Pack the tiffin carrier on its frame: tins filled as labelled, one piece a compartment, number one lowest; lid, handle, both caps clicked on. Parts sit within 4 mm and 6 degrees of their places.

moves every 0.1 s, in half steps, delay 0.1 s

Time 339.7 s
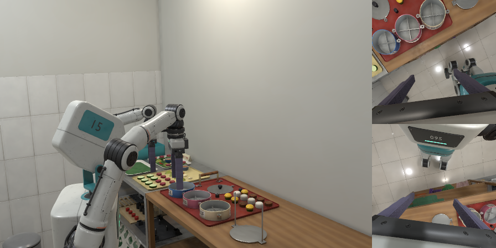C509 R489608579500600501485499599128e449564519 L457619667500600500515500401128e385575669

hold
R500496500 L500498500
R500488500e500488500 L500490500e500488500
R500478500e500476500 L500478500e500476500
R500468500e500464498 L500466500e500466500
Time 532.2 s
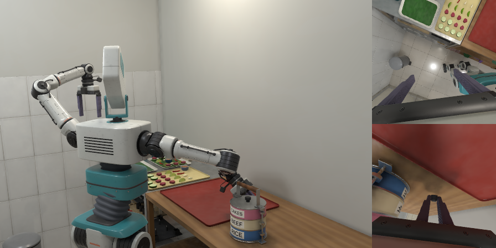C509 R586674652564565459554500584021e541601612 L361569767500600500587500451128e316525712

R498520498491498487500
R496524496
R498516496
hold
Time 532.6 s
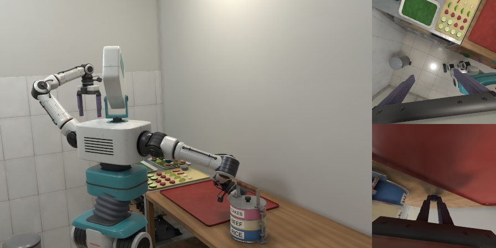C509 R586678651570557457553500585021e541605614 L361569767500600500587500451128e316525712

hold
R498500500500500500513
hold
R500500500
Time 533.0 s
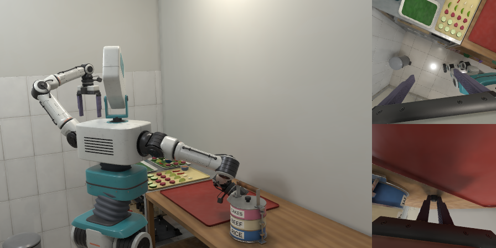C509 R586679651570557457553500585021e541605614 L361569767500600500587500451128e316525712

hold
hold
hold
R500496500
R500482500
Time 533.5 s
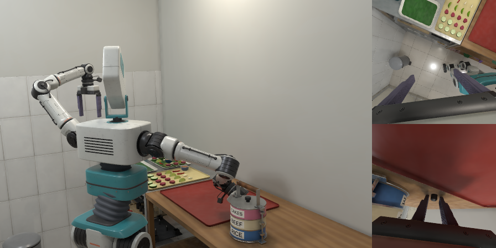C509 R586679651569557457553500585034e541605614 L361569767500600500587500451128e316525712

R500468500
R500470500504504504500
R500478500509506509500
R502488498515510514500
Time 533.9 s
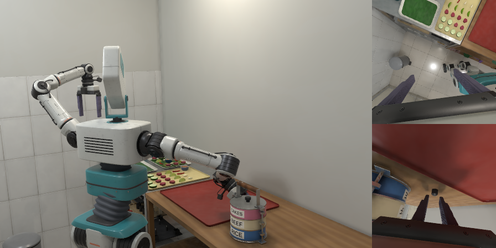C509 R586674651568559457554500584034e541602613 L361569767500600500587500451128e316525712

R500496498520514518500
R498498498522516521500
R498498498524516521500
R498500500524516521500
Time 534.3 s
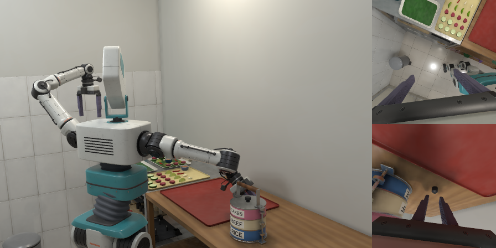C509 R586672651554574461563495577034e541594607 L361569767500600500587500451128e316525712

R498500502524516521500
R498498502524514521500
R498496500522514523500
R500496500522516523500
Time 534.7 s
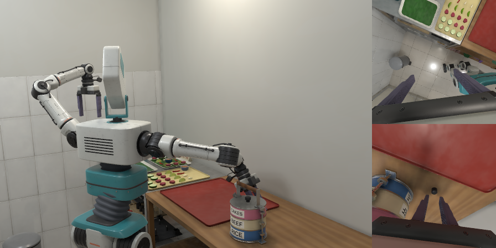C509 R585672651539587469571493570034e540590604 L361569767500600500587500451128e316525712

R500496502524516521500
R498496502524516521500
R498496502522516521500
R498496504522514521500
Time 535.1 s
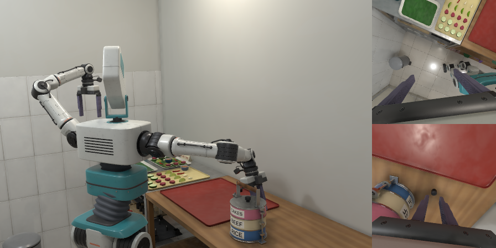C509 R585671651520596481580495559034e538585600 L361569767500600500587500451128e316525712

R500494504524514521500
R500494502522514519500
R502494500516512516500
R502496500509506509500
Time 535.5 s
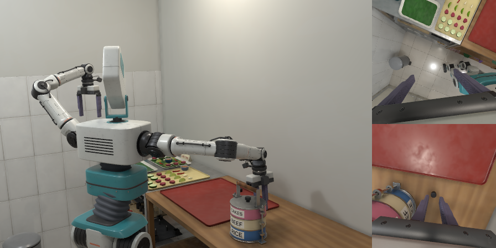C509 R585670652504600496587498549034e537582598 L361569767500600500587500451128e316525712

hold
hold
hold
hold
R498514498
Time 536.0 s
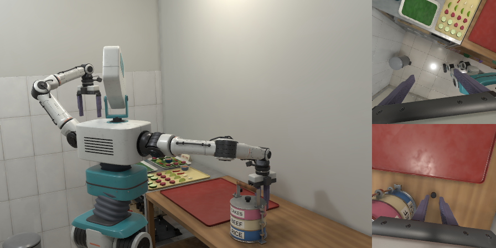C509 R585669652500600500588500547034e537582598 L361569767500600500587500451128e316525712

R496530498
R498542498
R500546500
R500538500
